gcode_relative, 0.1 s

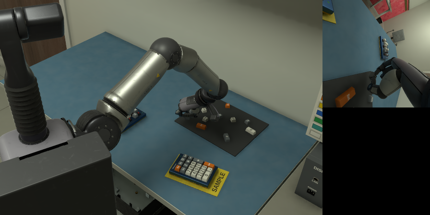R 255 -561 849, 28 -20 -94, 57 82 0, 5, tips 14 26 91, 15 50 92, 5 37 57, -8 35 51. Base. Camera -682 65 1787, 68 -38 -62, -48 -88 1

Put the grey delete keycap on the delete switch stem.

G91 G1 X9.8 Y10.3 Z-0.7 A0.0 B0.0 C4.1 S1.3
